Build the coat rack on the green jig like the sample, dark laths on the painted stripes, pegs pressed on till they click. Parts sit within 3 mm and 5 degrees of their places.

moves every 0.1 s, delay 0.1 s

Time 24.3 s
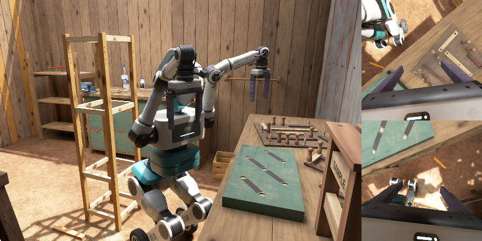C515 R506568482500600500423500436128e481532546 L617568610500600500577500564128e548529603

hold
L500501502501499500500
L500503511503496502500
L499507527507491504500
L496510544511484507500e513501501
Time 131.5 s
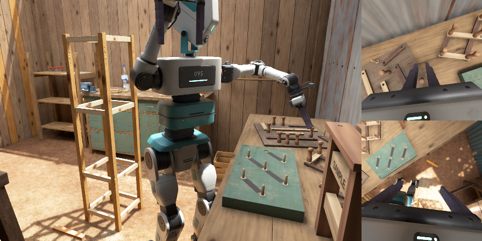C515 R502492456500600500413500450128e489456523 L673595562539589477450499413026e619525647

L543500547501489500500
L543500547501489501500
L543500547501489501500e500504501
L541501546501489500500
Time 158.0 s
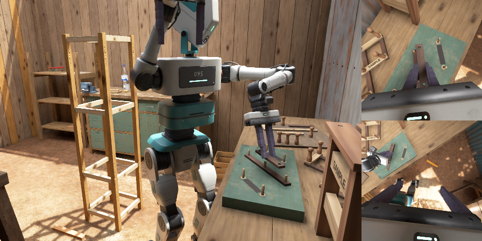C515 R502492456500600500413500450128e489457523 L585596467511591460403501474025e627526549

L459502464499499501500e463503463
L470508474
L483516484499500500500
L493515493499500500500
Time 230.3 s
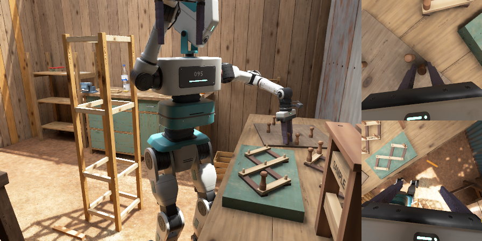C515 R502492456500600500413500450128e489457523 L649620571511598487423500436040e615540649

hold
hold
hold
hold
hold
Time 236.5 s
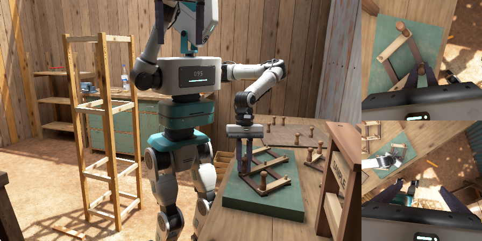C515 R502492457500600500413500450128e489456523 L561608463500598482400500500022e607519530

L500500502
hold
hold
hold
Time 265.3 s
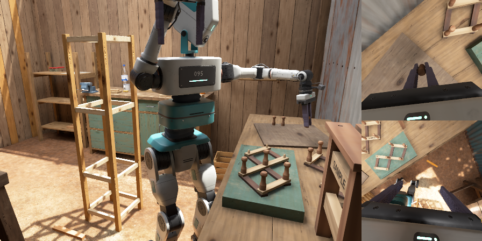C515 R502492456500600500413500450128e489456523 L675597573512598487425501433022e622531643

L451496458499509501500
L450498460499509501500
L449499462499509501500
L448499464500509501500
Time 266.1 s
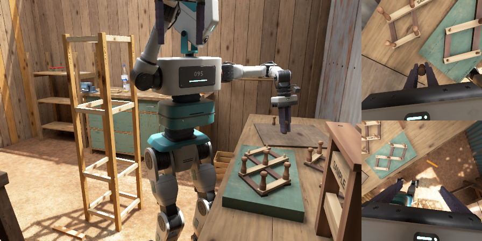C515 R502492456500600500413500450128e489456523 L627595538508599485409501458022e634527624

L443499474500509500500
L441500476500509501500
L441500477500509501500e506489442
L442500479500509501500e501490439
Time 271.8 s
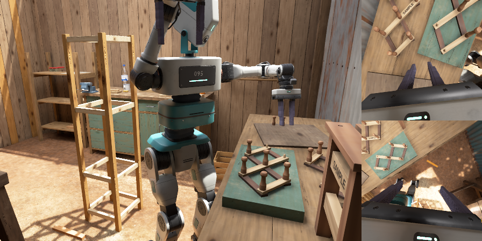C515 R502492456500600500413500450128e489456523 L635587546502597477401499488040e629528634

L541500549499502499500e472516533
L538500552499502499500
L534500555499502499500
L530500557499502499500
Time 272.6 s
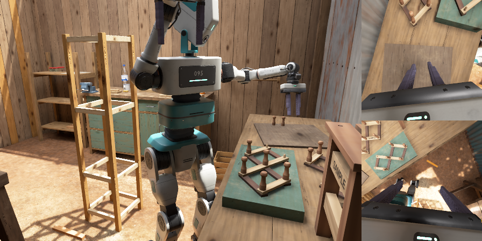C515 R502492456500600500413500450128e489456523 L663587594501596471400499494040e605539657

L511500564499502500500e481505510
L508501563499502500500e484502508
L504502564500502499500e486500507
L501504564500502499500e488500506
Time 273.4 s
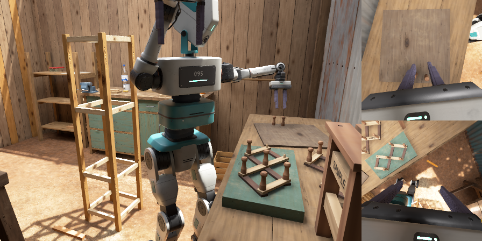C515 R502492456500600500413500450128e489457523 L665590650500594466400500499040e591538664

L493524543500501500500
L496526527
L498525513
L500516505
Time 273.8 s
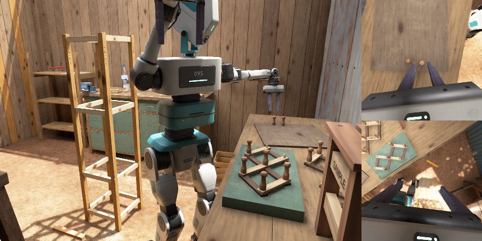C515 R502492456500600500413500450128e489456523 L663599665500594465400500500040e592538664

hold
hold
hold
L500513494
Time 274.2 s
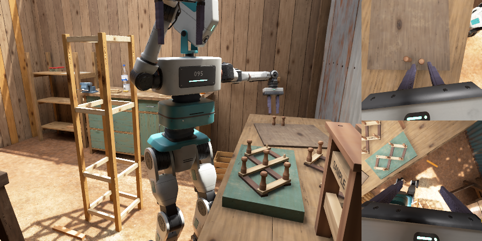C515 R502492456500600500413500450128e489456523 L663603667500594466400500500040e592540664

L500527489
L500532488e498518497
L500529489e498518496
L501523491
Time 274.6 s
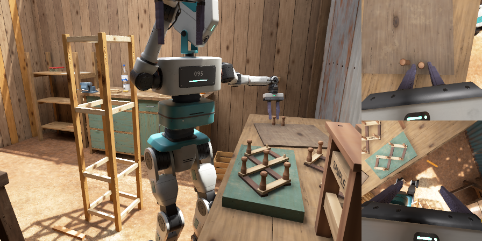C515 R502492456500600500413500450128e489456523 L663614662500594466400500500040e591544663

L500516494
L500508497
hold
hold
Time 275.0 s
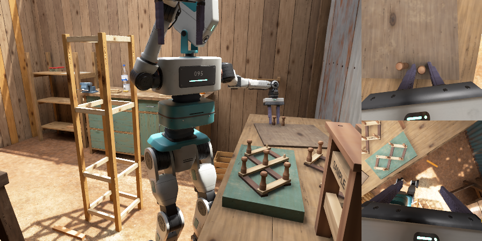C515 R502492456500600500413500450128e489456523 L663620660500594466400500500040e591548662

L500500500500500500460
hold
hold
hold
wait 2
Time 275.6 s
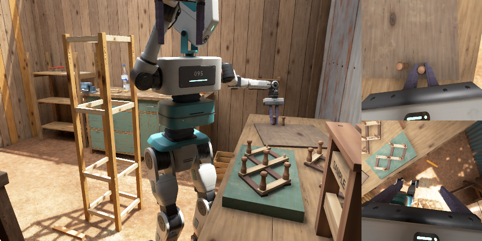C515 R502492456500600500413500450128e489456523 L663620660500594466400500500022e591548662

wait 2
L500486500
L500470500
L499457500
L499452495e496484505
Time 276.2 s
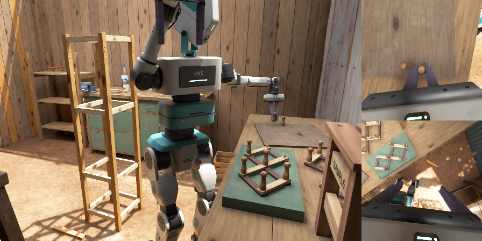C515 R502492456500600500413500450128e489456523 L663614660500594466400500500022e590545663

L499458475
L498470454499499500500
L497483441
L495492437499498500500e497506500
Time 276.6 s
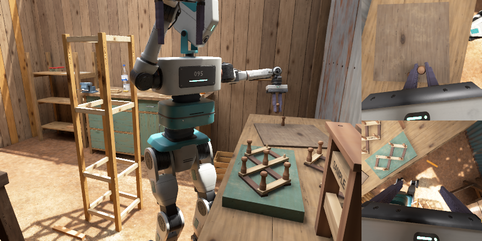C515 R502492456500600500413500450128e489456523 L662596650501594467400500499022e587540666

L493498436499498501500e501508498
L491500436499498501500e505506497
L490500435499498500500e507503497
L489500435499498500500e510503496
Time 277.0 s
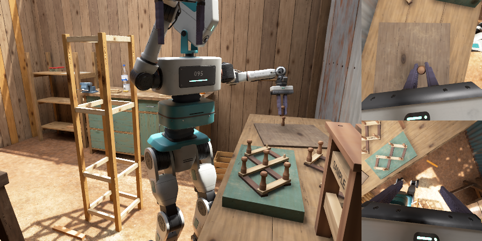C515 R502492456500600500413500450128e489456523 L659594619501594467400500496022e587542665

L487501436499498500500e514502494
L486500436499498500500e519500492
L484500437499498500500e523497490
L482500438499498500500e526495488
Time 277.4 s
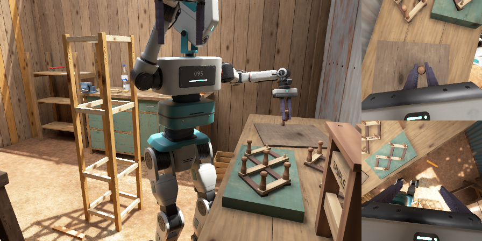C515 R502492456500600500413500450128e489456523 L653594592503594467400500493022e594542663

L480500438e529494485
L479500439499498500500e533493480
L478499440e536489476
L476499441499498500500e538487470
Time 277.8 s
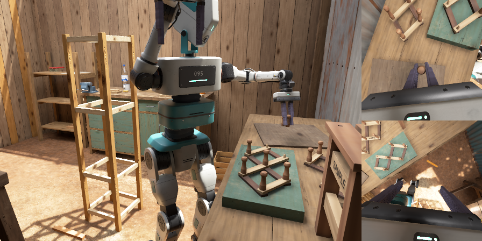C515 R502492456500600500413500450128e489456523 L645594565504594467401500490022e607539656

L474500441499498500500e540484462
L473500442499498500500e539481458
L471500443499498501500
L470500443499498501500
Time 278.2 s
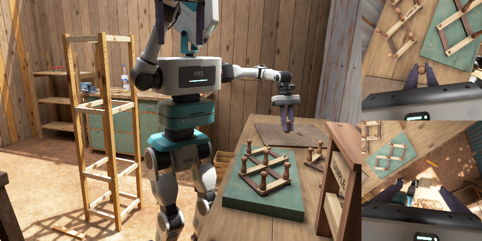C515 R502492456500600500413500450128e489456523 L633594539505594467401500487022e625532640

L469500444500498500500
L469500446500498500500
L470500451499498500500e514482438
L473502459
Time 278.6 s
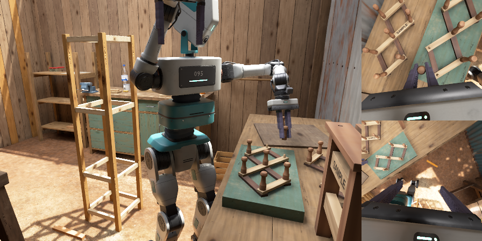C515 R502492456500600500413500450128e489456523 L622594518505594467401500485022e638523612

L482509472499499500500
L490515484
L496511494
hold
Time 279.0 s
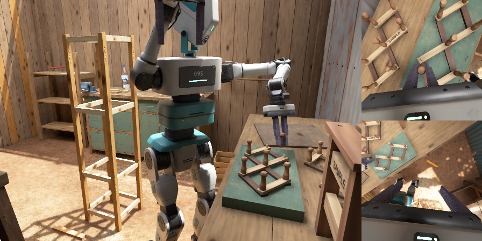C515 R502492456500600500413500450128e489456523 L613599504506594467401500483022e640520594

hold
hold
L502500493
L503501485
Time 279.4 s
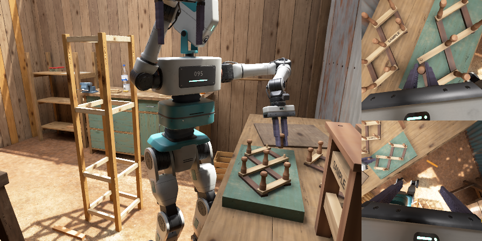C515 R502492456500600500413500450128e489456523 L613599504506594466401500483022e640520594

L503503482
L503504483
L502505488
L501506494
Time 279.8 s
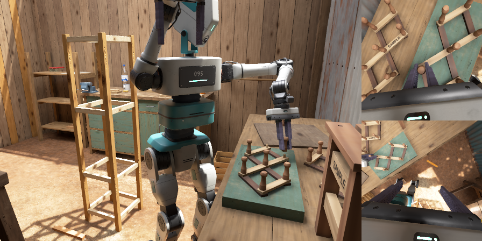C515 R502492456500600500413500450128e489456523 L614600497506594467401500483022e640520587

L501506498
L500507500
L500508500
L500507500
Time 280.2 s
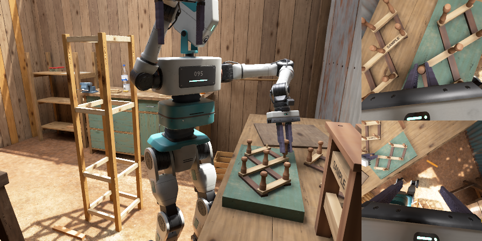C515 R502492456500600500413500450128e489456523 L614603496506594466401500483022e640521586

L500504500
hold
hold
L500505500
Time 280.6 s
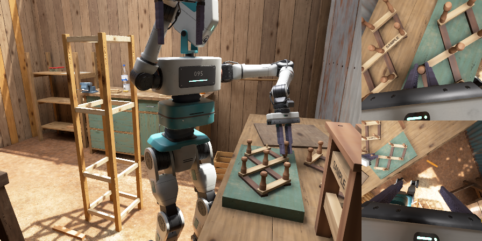C515 R502492456500600500413500450128e489456523 L614605496506594466401500483022e640522585

L500509500
L500513502e500501498
L500515503
L500516503
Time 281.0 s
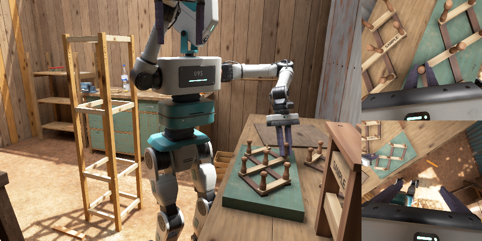C515 R502492456500600500413500450128e489456523 L614606496506594465401500483022e640522585

L500518504
hold
hold
hold
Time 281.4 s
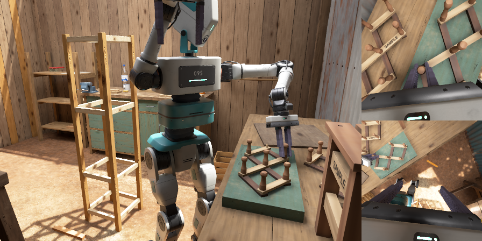C515 R502492457500600500413500450128e489456523 L614608496506593464401500483022e640523585

L500507504
L500502504502499501518
L501500503
L500500502501500500500
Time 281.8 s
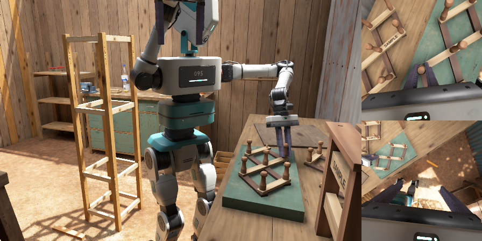C515 R502492456500600500413500450128e489456523 L614608496506594466401500483022e640523585

hold
hold
hold
L500498499
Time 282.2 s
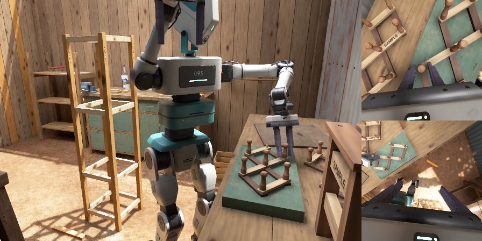C515 R502492456500600500413500450128e489456523 L614608497506594466401500483040e640523585

L500486499
L500471500
L502457504500499500500
L505453511501498500500e499483516
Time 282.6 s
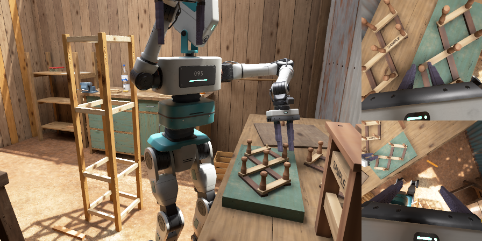C515 R502492456500600500413500450128e489456523 L614599497506594466402500483040e640521586

L512466531502494500500e499489532
L521484551502490501500
L525496561503489501500
L526500564504489501500
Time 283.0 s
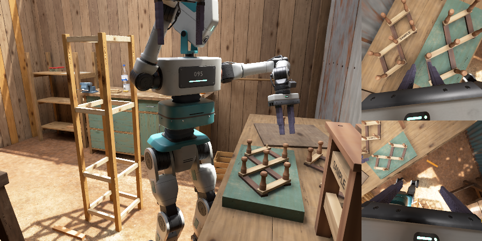C515 R502492456500600500413500450128e489457523 L619587509508594468403500474040e639517601

L525501563504488501500
L525502563503488501500
L526502564503488501500
L526501565504488501500
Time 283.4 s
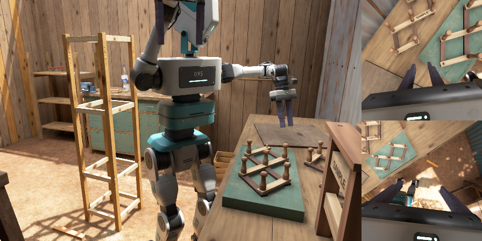C515 R502492456500600500413500450128e489457523 L631587540512596474410499457040e632527629

L525501564504488501500e463526544
L525502564504488501500e461525538
L526502564504488502500e462520532
L526501565504487502500e464516526
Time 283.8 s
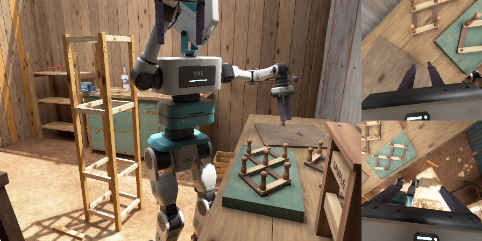C515 R502492456500600500413500450128e489456523 L640587564514597479418499443040e615539649

L526501565503487502500e466513521
L526501564503488501500
L525501564504488501500e473493517
L526501565504488502500
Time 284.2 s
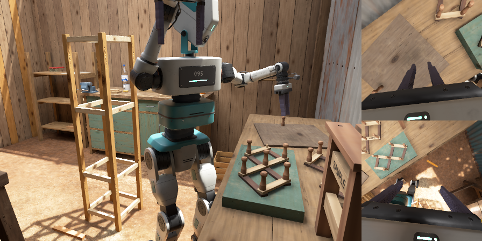C515 R502492456500600500413500450128e489456523 L652587595513598486431499428040e600545659

L526501565503488502500
L525502564503488502500e487497507
L525503564503488502500e494498503
L525505564503488502500e497497502
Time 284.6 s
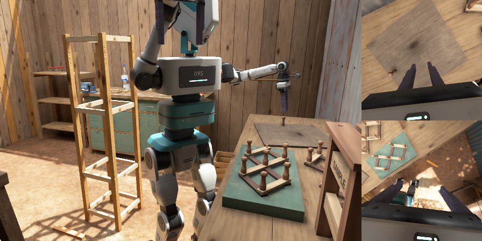C515 R502492456500600500413500450128e489456523 L661587619512599490443499418040e592542663

L525509563503488502500e502495500
L524514561503488502500e507495498
L521521553502490501500e508498497
L517527543502492501500e508501496
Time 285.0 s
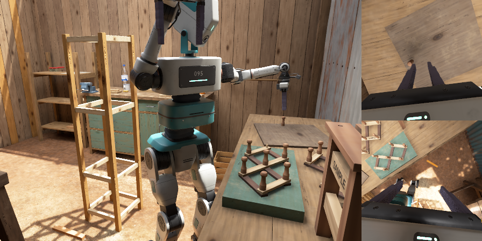C515 R502492456500600500413500450128e489456523 L672592648509599495460499408040e593540663

L511529527502495500500e505504497
L506527513e502506498
L503516505502499499500
hold
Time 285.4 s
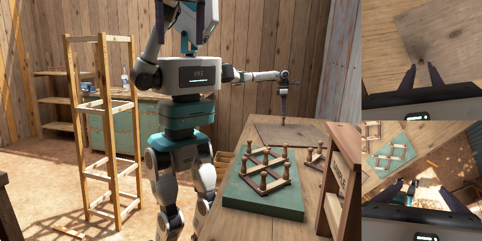C515 R502492456500600500413500450128e489456523 L676604658508600496465499406040e596542662

hold
L500500500500500500500
hold
L500502500
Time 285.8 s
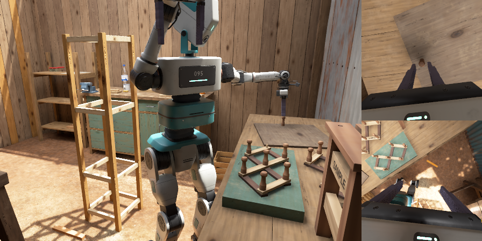C515 R502492456500600500413500450128e489456523 L676604659508600497466500406040e595542662

L501513499
L501526499
L502531499
L502530500e502512496
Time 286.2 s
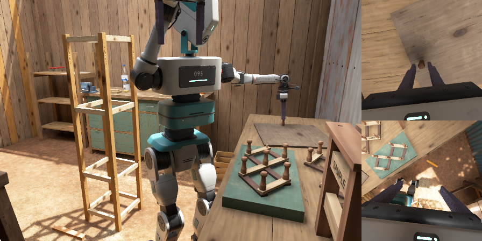C515 R502492456500600500413500450128e489456523 L676611658508600497466500406040e596543661

L502523499
L502515499
L501507500
hold
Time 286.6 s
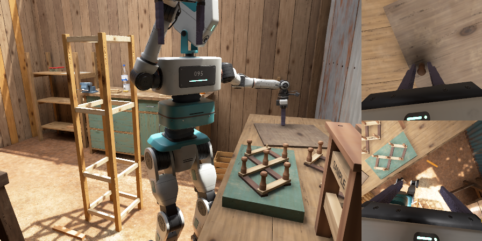C515 R502492456500600500413500450128e489456523 L677620658508600497466500406040e597547660

hold
L500500500500500500460
hold
hold
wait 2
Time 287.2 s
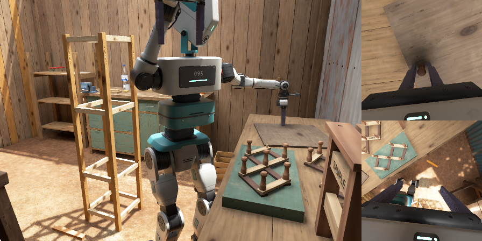C515 R502492456500600500413500450128e489456523 L677621658508600497466500406026e597547660

hold
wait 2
L499486499
L499472496
L496463485500502500500e497491504
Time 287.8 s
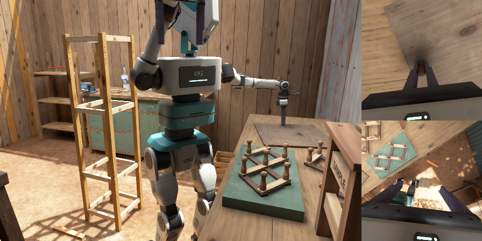C515 R502492456500600500413500450128e489456523 L677618658508600497466500406022e596546660

L493462471500504500500e498494503
L488467457500506501500
L483474447500508501500
L481482441499508501500e500499500
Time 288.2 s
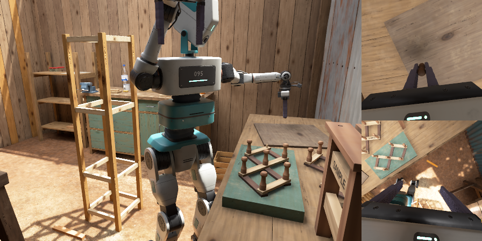C515 R502492456500600500413500450128e489457523 L674603646508600497461501408022e595543662

L479487440499508501500e505502497
L476491440499509501500e508500496
L474494440499509501500e510500495
L472497441499509501500e513500493
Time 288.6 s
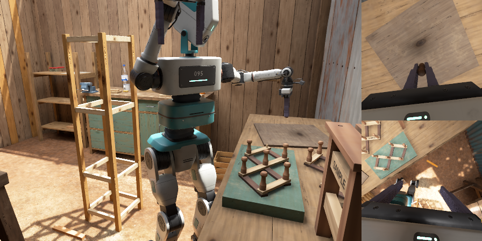C515 R502492456500600500413500450128e489456523 L667596624508600497451501413022e597542661

L471498441499509501500e517497491
L469499442499509500500e519497489
L466500443499509500500e522496486
L465500445499509501500e526493483
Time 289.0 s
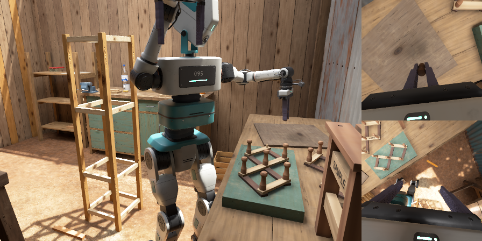C515 R502492456500600500413500450128e489456523 L653595595508600496438501421022e603541658

L463500446499509501500e529489480
L461501447499509501500e532487474
L459501448499509501500e534487468
L458500450499509501500
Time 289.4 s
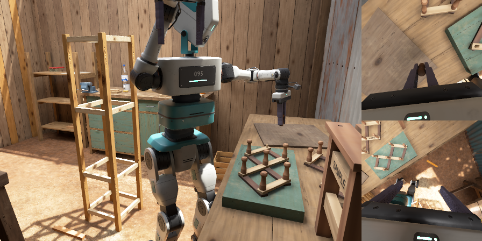C515 R502492456500600500413500450128e489457523 L637595572507600495428501430022e616536649

L457499451499509501500
L455500453499509501500
L454501455499509501500
L457501460499508501500
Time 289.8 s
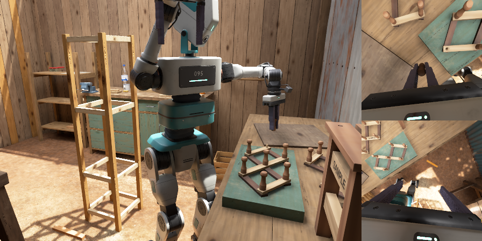C515 R502492456500600500413500450128e489456523 L618595551506600494420501441022e632527628

L462503466499507501500
L473510476499505501500e508489459
L485515486
L494510494
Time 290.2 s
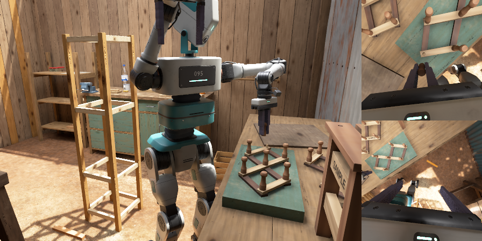C515 R502492456500600500413500450128e489456523 L602597537505600493414501449022e639520605

L499504498500501500500
hold
L500500500500500500500
hold
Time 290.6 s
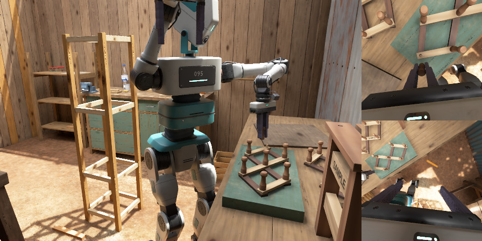C515 R502492456500600500413500450128e489456523 L601600535504600493413500450022e640520602

L501500499
L504500493
L507501488
L508502485
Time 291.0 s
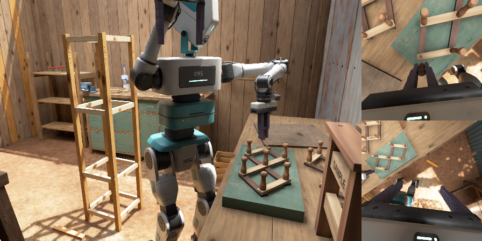C515 R502492456500600500413500450128e489456523 L602600533504600493413500450022e640520601

L508504485
L506505490
L503506495
L502506498
